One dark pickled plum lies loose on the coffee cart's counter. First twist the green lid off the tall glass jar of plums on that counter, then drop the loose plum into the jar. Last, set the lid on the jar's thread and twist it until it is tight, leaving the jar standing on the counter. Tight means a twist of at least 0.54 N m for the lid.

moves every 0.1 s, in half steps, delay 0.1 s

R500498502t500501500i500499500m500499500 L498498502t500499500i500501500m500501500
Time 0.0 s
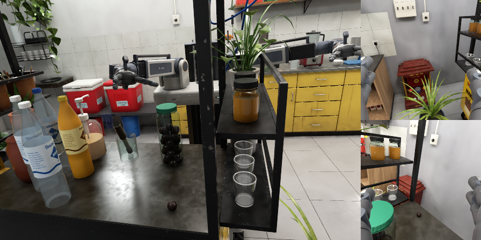C522 R456544454549507413415481450126t500425646i512574647m488574647e439542527 L675545494469508405406513531126t500575645i512426647m488426647e669542559

R500502502t500505500i500495500m500495500 L486512501504502500500t500491500i500509500m500509500
R502506506502498498500 L464534501512506501500t500488500i500512500m500512500
R501510508504498498500i500498500m500498500 L444556501520510502500t500489500i500511500m500511500
R503512510504498498500t500507502i500495501m500495501 L430570500526514502500t500492500i500501500m500501500
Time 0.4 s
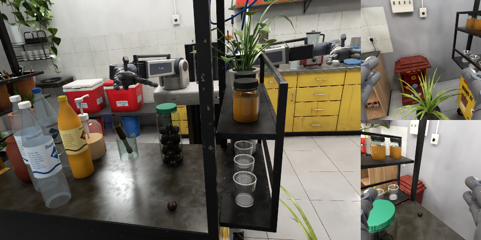C522 R456546455550508414416482449122t500430646i512569647m488569647e439543528 L668552494466514407407510536110t500564646i512437647m488437647e665545558

R505514510504498498500t500501500i500501500m500501500 L424578500528516502500t500495502i500505501m500505501
R505516510506498498500t500506502i500495501m500495501 L422580502528516502500t500503500i500504500m500504500
R503516510506498498500t500498499i500501499m500501499 L422580502528516502500t500501499i500504499m500504499
R503516510506498498500t500504501i500496501m500496501 L424580502528516502500t500499498i500502499m500502499
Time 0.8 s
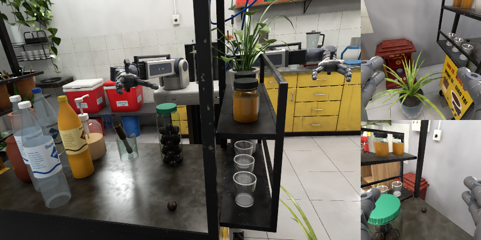C522 R458549456551511415416485448115t500434647i512566648m488566648e439545529 L652569494456531416412500547104t500563646i512442647m488442647e655551555

R503518510504498498500t500497498i500502499m500502499 L424580502528518502500t500497500i500499500m500499500
R505518510504496498500 L422580502528518502500t500488501i500510501m500510501
R505518510506496498500 L420580501528518502500t500499500i500501500m500501500
R505518510506498498500 L419578503528518502500t500494501i500506501m500506501
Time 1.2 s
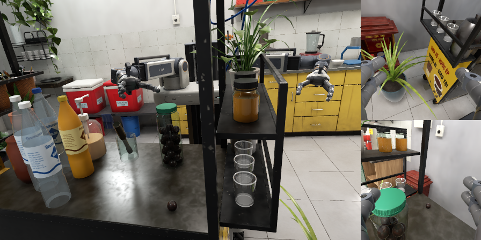C522 R458553458553513416417487445118t500432646i512567647m488567647e439546530 L637585494446543428417490555094t500556646i512445647m488445647e649556550

R505518510504498498500t500499500 L419576503528518502500t500504499i500496499m500496499
R505518510504496498500 L417574503528518500500
R505518510506496498500 L415572503528518498500
R505516510506498498500 L413572503528520498500
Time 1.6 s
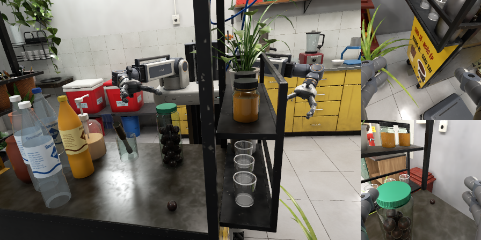C522 R460557460555515418418490443120t500431645i512568647m488568647e440549531 L620601495438555445425477562097t500558646i512443647m488443647e638563544

R505516508504498498500 L411570503528520498500i500499500m500499500
R507516509504498498500 L411568505528520498500
R507514509506496498500 L411568507528520498500
R509514509 L411566509526520496500
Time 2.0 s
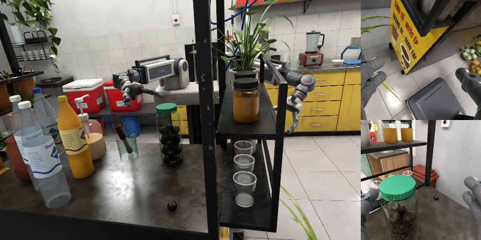C522 R461561462557518420419494442120t500431645i512568647m488568647e440551532 L599619497431566470435463566099t500559645i512442646m488442646e623572533

R507512507506496500500 L409566513524522496500
R510510505506496498500 L408564517522522496500
R510508505 L408564519522522496500
R512508505504498498500 L410564523520520496500
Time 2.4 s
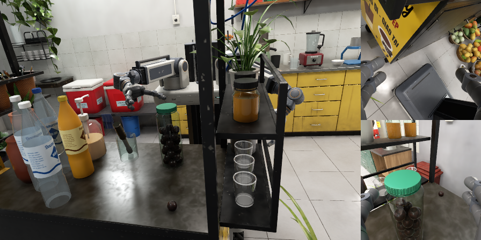C522 R463564463559520422420497440120t500431645i512568647m488568647e441552532 L579633500430571492444453569100t500559645i512442646m488442646e609581525

R512508505506498498500 L412564527516520497500
R512506503506496498500 L411564531512522497500
R512506503504496500500 L411562535510522497500
R512506503504498500500 L413560539508522497500
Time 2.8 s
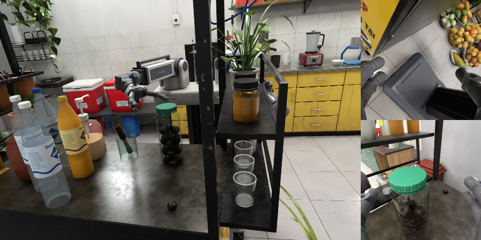C522 R466566464560522423422500438120t500431645i512568647m488568647e442552532 L563645506432573509453447571100t500559645i512442646m488442646e598588522

R512506505504498500500 L412558543506522495500
R512506505504496498500 L412554547504522494500
R510508505504496498500 L410548549505522492500
R508510503504498500500 L408544551505522492500
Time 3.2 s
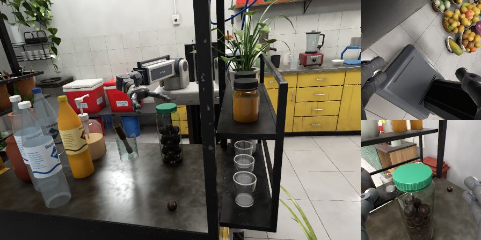C522 R468568464562525426423502436120t500431645i512568647m488568647e443553531 L542659516438575525464446576100t500559645i512442646m488442646e577599522

R508514505504498502500 L405534552505522490500
R505516506504496502500 L401522554503524486500
R503522510504496500500 L397506552503526482500
R499528512504496502500 L396488548504528480500
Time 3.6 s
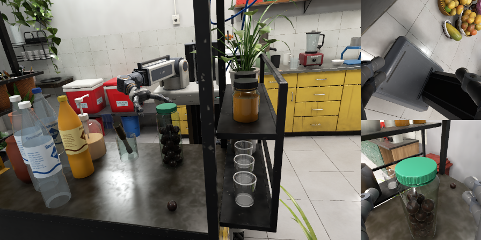C522 R469572466563527428424503435120t500431645i512568647m488568647e443555531 L522665527452580537472446580100t500559645i512442646m488442646e555601525

R495534514504496502500 L401462538502528480500
R491538515504496504500 L410434525497528482500
R491540517 L425412506493526487500
R491538515502498504500 L443398489489526491500
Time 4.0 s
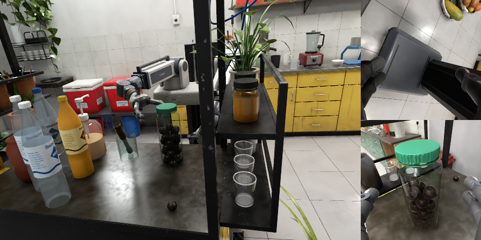C522 R468580468565530430426503433120t500431645i512568647m488568647e442559532 L503653533472586543482451585100t500559645i512442646m488442646e532590526

R491534513502498504500 L462392475486524495500
R491528511502498504500 L475390466484522499500
R493524509 L485390461482520501500
R495520508 L489390457482520503500
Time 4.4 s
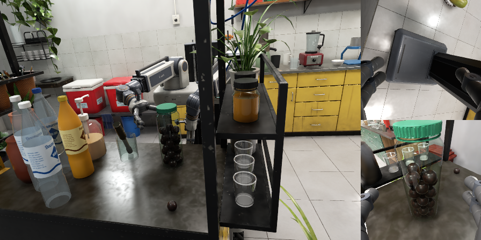C522 R466587471565532431427502432120t500431645i512568647m488568647e440564533 L497631526481591536495462592100t500559645i512442646m488442646e523570524

R495518508502500502500 L494390455480520504500
R496516506 L496390454478520504500
R498516506500498502500 L498390454476520504500
R498514504500498502500 L498392452476520504500
